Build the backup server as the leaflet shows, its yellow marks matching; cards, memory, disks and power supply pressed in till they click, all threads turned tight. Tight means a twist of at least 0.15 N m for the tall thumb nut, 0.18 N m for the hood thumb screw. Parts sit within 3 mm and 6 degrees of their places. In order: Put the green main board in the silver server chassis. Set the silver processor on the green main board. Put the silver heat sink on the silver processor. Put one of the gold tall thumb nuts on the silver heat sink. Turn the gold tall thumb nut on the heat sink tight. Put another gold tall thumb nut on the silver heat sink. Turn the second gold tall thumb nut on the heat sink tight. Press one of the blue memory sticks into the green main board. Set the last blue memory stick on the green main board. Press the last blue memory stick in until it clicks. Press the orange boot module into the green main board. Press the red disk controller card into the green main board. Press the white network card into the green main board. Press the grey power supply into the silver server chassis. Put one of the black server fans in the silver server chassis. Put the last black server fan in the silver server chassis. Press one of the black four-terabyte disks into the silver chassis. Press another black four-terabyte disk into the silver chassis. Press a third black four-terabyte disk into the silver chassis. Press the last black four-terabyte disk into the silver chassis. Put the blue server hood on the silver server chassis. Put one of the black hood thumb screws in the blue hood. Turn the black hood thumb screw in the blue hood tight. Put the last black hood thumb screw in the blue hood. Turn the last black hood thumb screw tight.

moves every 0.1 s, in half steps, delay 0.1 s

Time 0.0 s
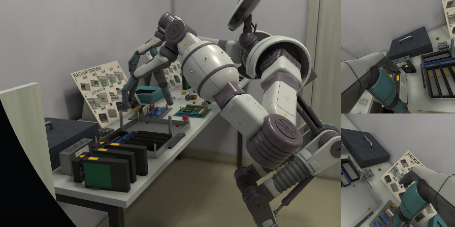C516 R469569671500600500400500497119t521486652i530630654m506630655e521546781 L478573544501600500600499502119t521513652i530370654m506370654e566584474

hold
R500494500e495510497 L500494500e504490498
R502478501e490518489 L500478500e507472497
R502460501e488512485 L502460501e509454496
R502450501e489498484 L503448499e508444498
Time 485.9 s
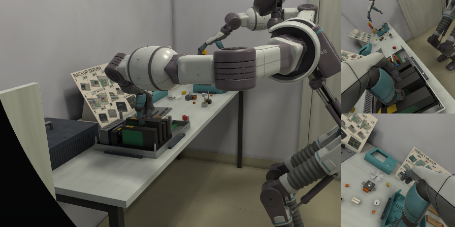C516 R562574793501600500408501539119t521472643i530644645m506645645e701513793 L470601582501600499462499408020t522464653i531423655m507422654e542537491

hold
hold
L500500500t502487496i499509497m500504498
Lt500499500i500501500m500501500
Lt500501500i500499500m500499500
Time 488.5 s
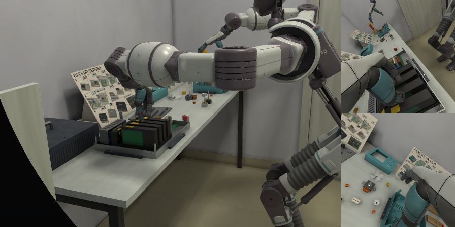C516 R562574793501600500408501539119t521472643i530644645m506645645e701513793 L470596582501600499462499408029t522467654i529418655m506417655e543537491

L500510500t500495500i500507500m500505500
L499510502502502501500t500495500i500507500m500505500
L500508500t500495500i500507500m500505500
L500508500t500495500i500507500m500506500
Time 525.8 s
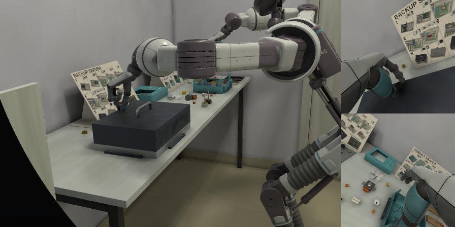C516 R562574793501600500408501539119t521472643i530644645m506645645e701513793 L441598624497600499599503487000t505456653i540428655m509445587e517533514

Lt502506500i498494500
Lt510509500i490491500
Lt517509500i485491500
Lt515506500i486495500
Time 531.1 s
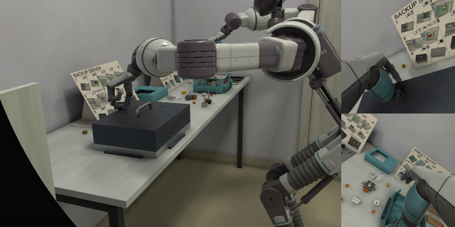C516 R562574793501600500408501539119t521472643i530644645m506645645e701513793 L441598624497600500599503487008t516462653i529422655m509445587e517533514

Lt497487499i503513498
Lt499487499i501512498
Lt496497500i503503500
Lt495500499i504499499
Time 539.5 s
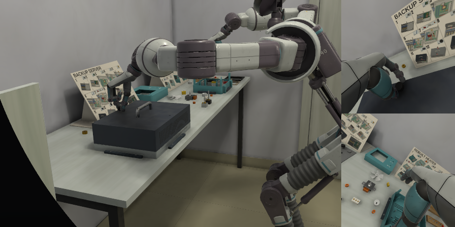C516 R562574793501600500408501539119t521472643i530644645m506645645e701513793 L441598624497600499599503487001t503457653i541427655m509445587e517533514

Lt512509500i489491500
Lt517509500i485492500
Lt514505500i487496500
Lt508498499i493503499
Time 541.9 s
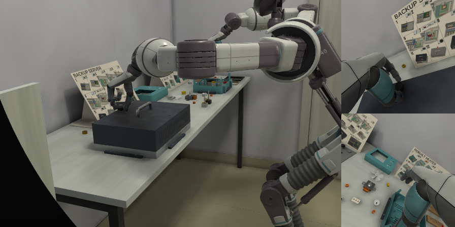C516 R562574793501600500408501539119t521472643i530644645m506645645e701513793 L441598624497600499599503487016t520467653i526417655m509445587e518533514

Lt502489498i500511498
Lt499490498i501511498
Li502509498
Lt497491499i503509498
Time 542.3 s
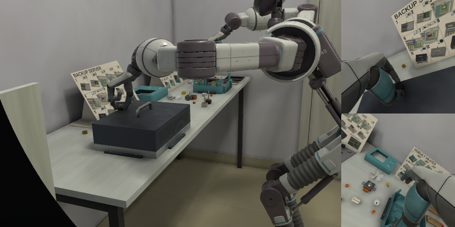C516 R562574793501600500408501539119t521472643i530644645m506645645e701513793 L441598624497600499599503487010t521463652i523421655m509445587e517533514

Lt496490499i505510498
Lt495489499i506511498
Lt495488498i506512497
Lt496487498i505512497
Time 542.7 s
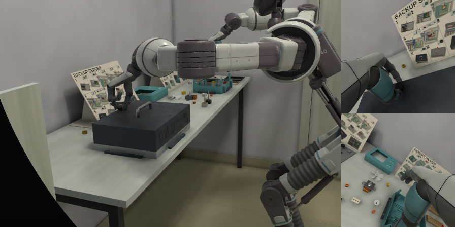C516 R562574793501600500408501539119t521472643i530644645m506645645e701513793 L441598624497600499599503487008t515461653i530422655m509445587e517533514

Lt497487498i504513497
Lt499487499
Lt496497500i503504500
Lt495500500i503501500
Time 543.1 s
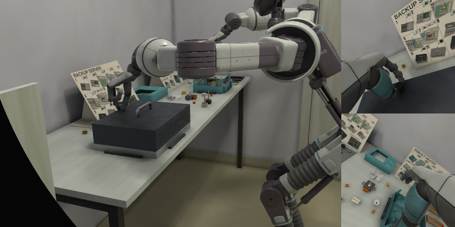C516 R562574793501600500408501539119t521472643i530644645m506645645e701513793 L441598624497600499599503487000t507456653i538427655m509445587e517533514

Lt495502500i504499500
Lt498504500i501497500
Lt506507500i495493500
Lt514509500i488491500
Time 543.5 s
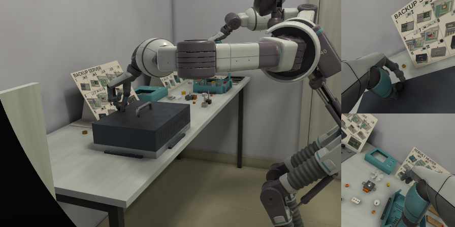C516 R562574793501600500408501539119t521472643i530644645m506645645e701513793 L441598623497600499599503487004t503459653i541425655m509445587e517533514

Lt517508500i485492500
Lt513504499i488497499
Lt507497499i494504499
Lt503491498i498510498
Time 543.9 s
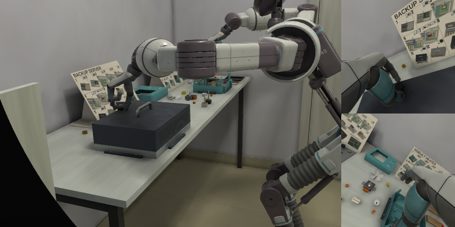C516 R562574793501600500408501539119t521472643i530644645m506645645e701513793 L441598624497600499599503487015t521466653i525417655m509445587e518533514

Lt501489498i500511498
Lt498491498i501510498
Li503509498
Lt496491498i504509498
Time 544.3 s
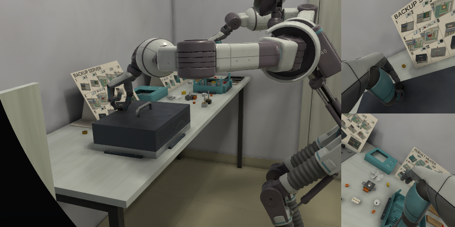C516 R562574793501600500408501539119t521472643i530644645m506645645e701513793 L441598624497600499599503487010t521463653i523421654m509445587e517533514

Lt495490499i505510498
Lt494488499i506511498
Lt495487499i506512498
Lt496487498i505513497
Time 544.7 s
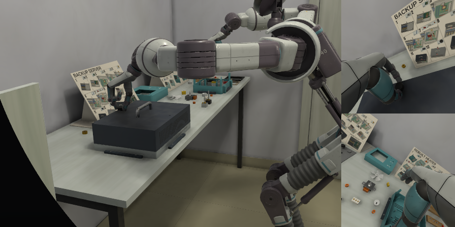C516 R562574793501600500408501539119t521472643i530644645m506645645e701513793 L441598624497600500599503487007t514461653i531422655m509445587e517533514

Lt498487498i503513497
Lt500488498
Lt496498500i503502500
Lt494501500i504499500
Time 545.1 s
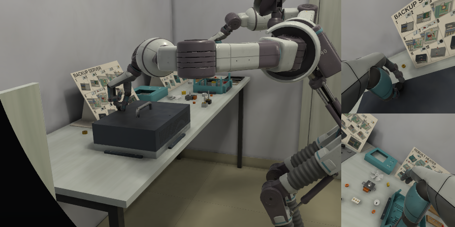C516 R562574793501600500408501539119t521472643i530644645m506645645e701513793 L441598624497600499599503487000t507456653i538427655m509445587e517533514

Lt496502500i503497500
Lt502506500i498494500
Lt510509500i490491500
Lt516509500i485492500
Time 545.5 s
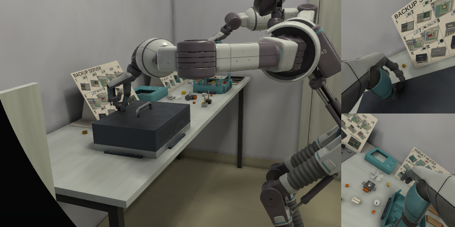C516 R562574793501600500408501539119t521472643i530644645m506645645e701513793 L441598623497600499599503487006t505460653i540423655m509445587e518533514

Lt515506500i486496500
Lt510500499i492502499
Lt505493499i497507499
Lt502489498i500511498
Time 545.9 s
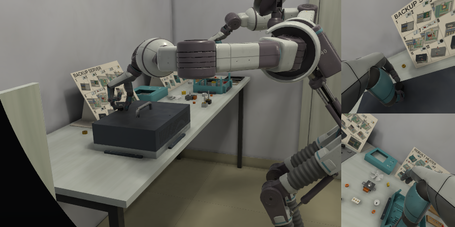C516 R562574793501600500408501539119t521472643i530644645m506645645e701513793 L441598624497600499599503487014t522466653i524418654m509445587e518533514

Lt499490498i501510498
Lt498491498i502509498
Lt497491498i504509498
Lt496490498i505510498
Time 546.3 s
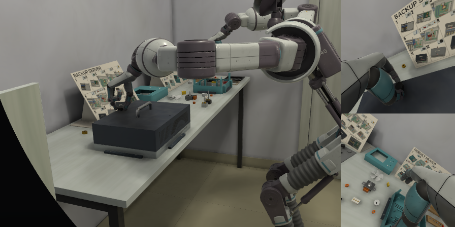C516 R562574793501600500408501539119t521472643i530644645m506645645e701513793 L441598624497600499599503487010t521463653i524421655m509445587e517533514

Lt495489499i506511498
Lt494488498i505512497
Lt495487498i505512497
Lt497487498i503513497
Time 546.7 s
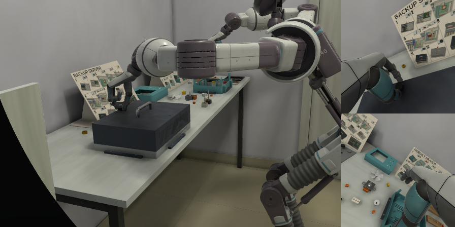C516 R562574793501600500408501539119t521472643i530644645m506645645e701513793 L441598624497600500599503487006t513460653i533423655m509445587e517533514

Lt499487499i502512498
Lt496497500i503503500
Lt495500500i504500500
Lt495502500i504498500
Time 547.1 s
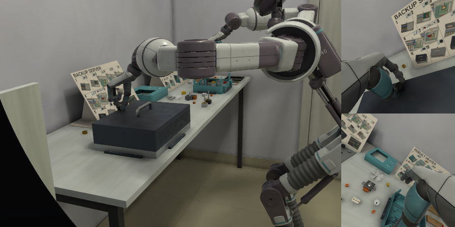C516 R562574793501600500408501539119t521472643i530644645m506645645e701513793 L441598624497600499599503487000t506456653i539427655m509445587e517533514

Lt499505500i500496500
Lt507508500i493492500
Lt515509500i486491500
Lt517508500i485493500
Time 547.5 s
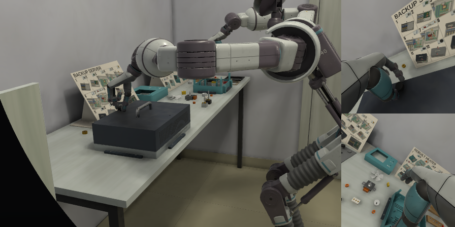C516 R562574793501600500408501539119t521472643i530644645m506645645e701513793 L441598623497600499599503487009t507462653i537421655m509445587e518533514

Lt512502499i489499499
Lt506495499i495505499
Lt502490498i499510498
Lt501489498i500511498
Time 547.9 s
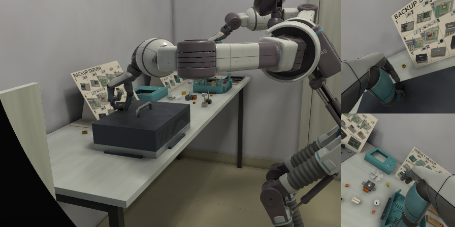C516 R562574793501600500408501539119t521472643i530644645m506645645e701513793 L441598624497600499599503487012t522464653i524419654m509445587e518533514

Lt499491498i502510498
Lt497491498i503509498
Lt496490498i505510498
Lt495489499i506510498
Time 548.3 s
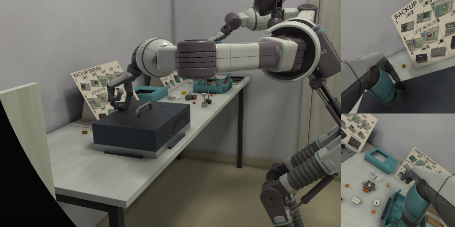C516 R562574793501600500408501539119t521472643i530644645m506645645e701513793 L441598624497600499599503487010t520463653i525421655m509445587e517533514

Lt495488499i506511498
Lt495487499i505512498
Lt497487498i504513497
Lt498487498i502513497
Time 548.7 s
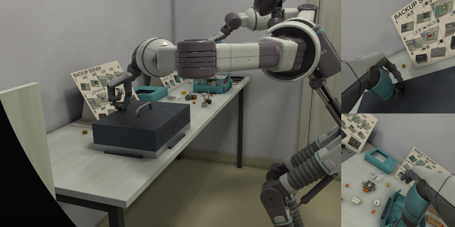C516 R562574793501600500408501539119t521472643i530644645m506645645e701513793 L441598624497600500599503487005t511459654i534424655m509445587e517533514

Li500512497
Lt495499500i503501500
Lt495501500i505498500
Lt497503500i503497500
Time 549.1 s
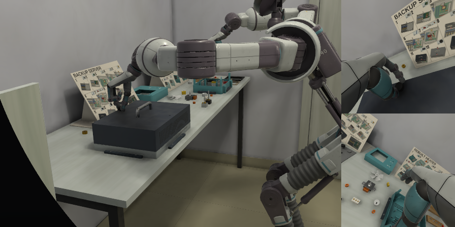C516 R562574793501600500408501539119t521472643i530644645m506645645e701513793 L441598624497600499599503487000t505456653i540427655m509445587e517533514

Lt504507500i497493500
Lt512510500i489491500
Lt517509500i484492500
Lt514505499i486496499
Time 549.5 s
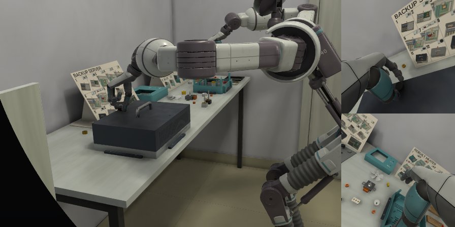C516 R562574793501600500408501539119t521472643i530644645m506645645e701513793 L441598623497600499599503487012t511464653i534419655m509445587e518533514

Lt508498499i492503499
Lt503492499i498509499
Lt501489499i500511499
Lt499491498i501510498
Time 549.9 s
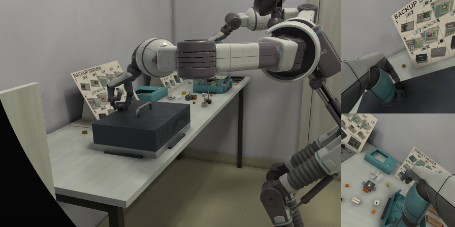C516 R562574793501600500408501539119t521472643i530644645m506645645e701513793 L441598624497600499599503487011t522464653i524420655m509445587e517533514

Lt498491498i502509498
Lt497491498i504510497
Lt496490498i506510497
Lt494489498i506511497
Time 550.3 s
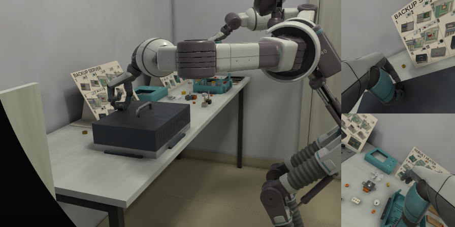C516 R562574793501600500408501539119t521472643i530644645m506645645e701513793 L441598624497600499599503487010t519463653i526421655m509445587e517533514

Lt494488499i506512498
Lt496487499i505512498
Lt497487499i503513498
Lt499488498i501512497
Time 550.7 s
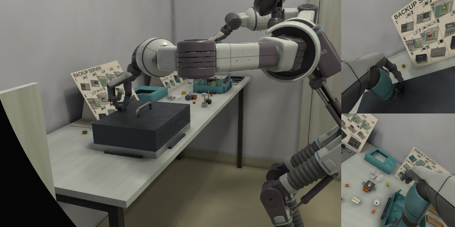C516 R562574793501600500408501539119t521472643i530644645m506645645e701513793 L441598624497600499599503487003t510458653i536425655m509445587e517533514

Lt496498499i503503499
Lt495501500i504499500
Lt496502500i504498500
Lt501505500i499495500
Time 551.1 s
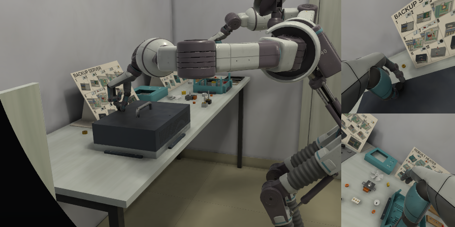C516 R562574793501600500408501539119t521472643i530644645m506645645e701513793 L441598624497600499599503487001t504457653i541427655m509445587e517533514

Lt509508500i492492500
Lt515510500i485491500
Lt516508500i485494500
Lt510501499i490500499
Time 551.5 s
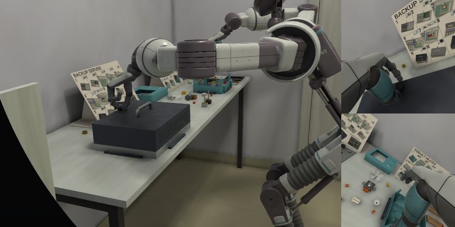C516 R562574793501600500408501539119t521472643i530644645m506645645e701513793 L441598623497600499599503487014t515465653i530418655m509445587e518533514

Lt505494499i496506499
Lt502489498i500511498
Lt499490498i501511498
Li502509498
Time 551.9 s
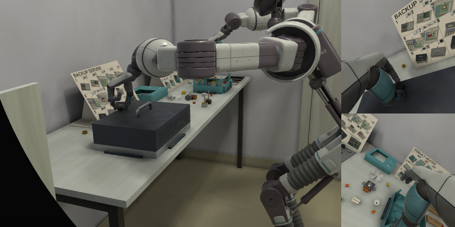C516 R562574793501600500408501539119t521472643i530644645m506645645e701513793 L441598624497600499599503487010t522463652i524420654m509445587e517533514

Lt497491499i503509498
Lt497490499i505510498
Lt495489499i506510498
Lt495488498i506511497
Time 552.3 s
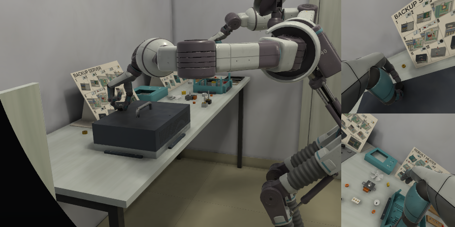C516 R562574793501600500408501539119t521472643i530644645m506645645e701513793 L441598624497600499599503487009t518462653i527421655m509445587e517533514

Lt495488498i505512497
Lt497487498i504513497
Lt499487499i502513498
Lt496496500i503504500
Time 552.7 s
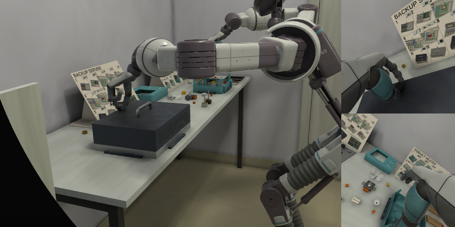C516 R562574793501600500408501539119t521472643i530644645m506645645e701513793 L441598624497600499599503487002t509457653i537426655m509445587e517533514

Lt495500500i503501500
Lt495502500i504498500
Lt498504500i501497500
Lt506507500i495493500
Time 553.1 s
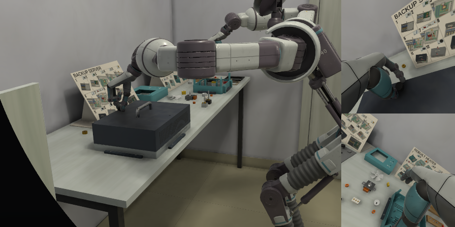C516 R562574793501600500408501539119t521472643i530644645m506645645e701513793 L441598624497600499599503487002t503457653i542426655m509445587e517533514

Lt514509500i488491500
Lt517508500i484492500
Lt513504499i488497499
Lt507497499i494504499
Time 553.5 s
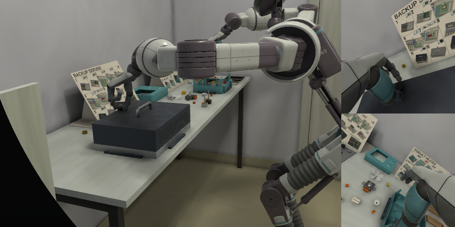C516 R562574793501600500408501539119t521472643i530644645m506645645e701513793 L441598624497600499599503487015t518466653i527417655m509445587e518533514

Lt503491498i499510498
Lt501489498i500511498
Lt499491498i501510498
Lt498491498i503509498
Lt496491499i504510498
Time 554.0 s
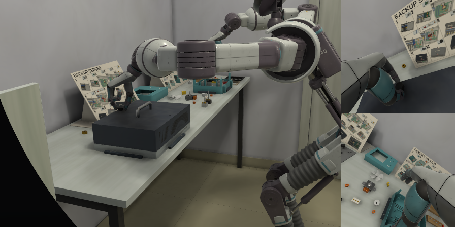C516 R562574793501600500408501539119t521472643i530644645m506645645e701513793 L441598624497600499599503487010t522463652i523421654m509445587e517533514

Lt495490499i505510498
Lt495489499i506511498
Lt495487498i506512497
Lt496487498i505513497
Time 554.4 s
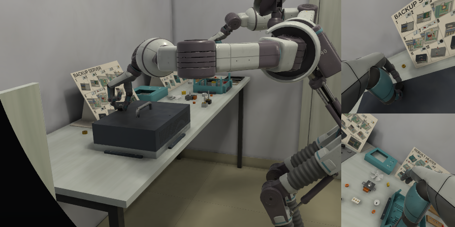C516 R562574793501600500408501539119t521472643i530644645m506645645e701513793 L441598624497600499599503487008t515462653i530422655m509445587e517533514

Lt498487498i503513497
Lt500488499
Lt496498500i503502500
Lt495501500i504499500
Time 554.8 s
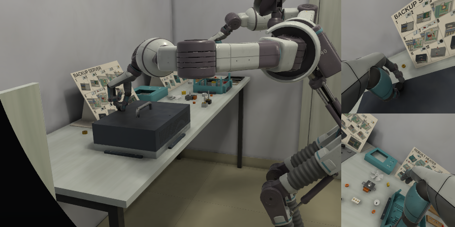C516 R562574793501600500408501539119t521472643i530644645m506645645e701513793 L441598624497600499599503487000t507456653i538427655m509445587e517533514

Lt496503500i503497500
Lt502506500i498494500
Lt510509500i490491500
Lt516509500i484492500
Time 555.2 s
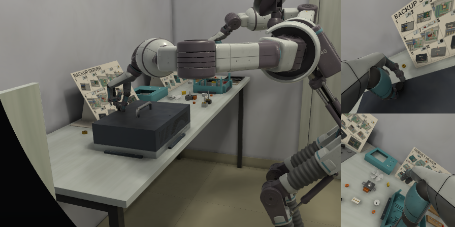C516 R562574793501600500408501539119t521472643i530644645m506645645e701513793 L441598623497600499599503487004t504458653i541425655m509445587e518533514

Lt515506500i486495500
Lt509500499i491501499
Lt504493499i497507499
Lt502489498i500511498
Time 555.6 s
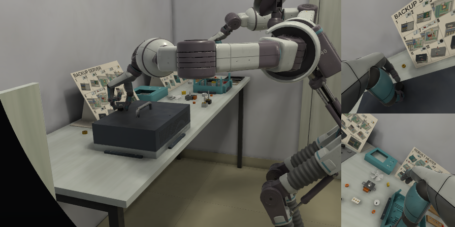C516 R562574793501600500408501539119t521472643i530644645m506645645e701513793 L441598624497600499599503487015t521466653i524417655m509445587e518533514

Lt499490498i501510498
Li502509498
Lt497491498i504509498
Lt496490498i505510498
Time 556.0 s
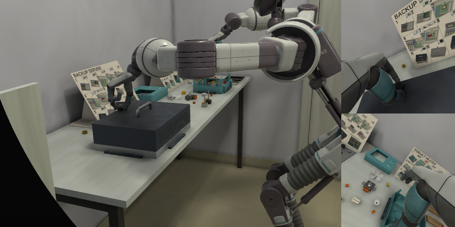C516 R562574793501600500408501539119t521472643i530644645m506645645e701513793 L441598624497600499599503487010t521463653i524421654m509445587e517533514

Lt495489498i506511498
Lt495488499i506512498
Lt495487499i505512498
Lt497487498i504513497
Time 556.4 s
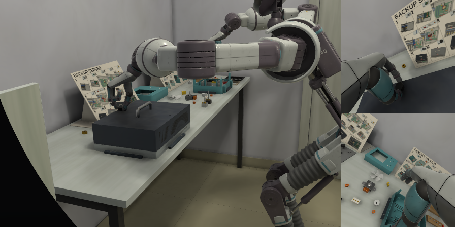C516 R562574793501600500408501539119t521472643i530644645m506645645e701513793 L441598624497600500599503487007t514461653i532422655m509445587e517533514

Lt499487498
Lt496497500i503503500
Lt495500500i503500500
Lt496502500i504498500
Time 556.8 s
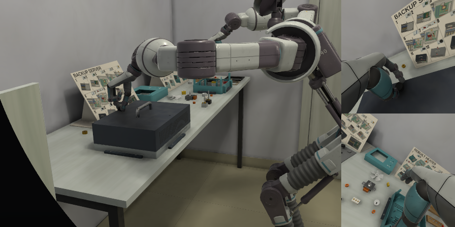C516 R562574793501600500408501539119t521472643i530644645m506645645e701513793 L441598624497600500599503487000t506456653i539427655m509445587e517533514

Lt500505500i500496500
Lt507509500i493492500
Lt514510500i486491500
Lt516508500i484493500
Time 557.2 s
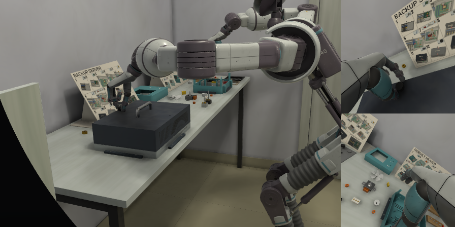C516 R562574793501600500408501539119t521472643i530644645m506645645e701513793 L441598623497600499599503487006t505460653i539423655m509445587e518533514

Lt512502499i490499499
Lt506495499i495505499
Lt503490498i500510498
Lt501489499i500511499
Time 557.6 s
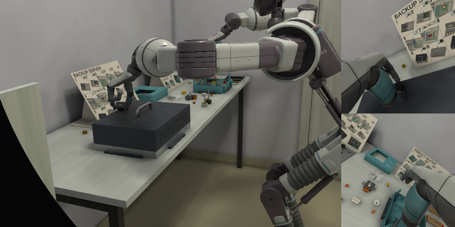C516 R562574793501600500408501539119t521472643i530644645m506645645e701513793 L441598624497600499599503487014t522465652i524418654m509445587e517533514

Lt499491498i502510498
Lt498491499i503509498
Lt496490498i505510497
Lt495489498i506510497
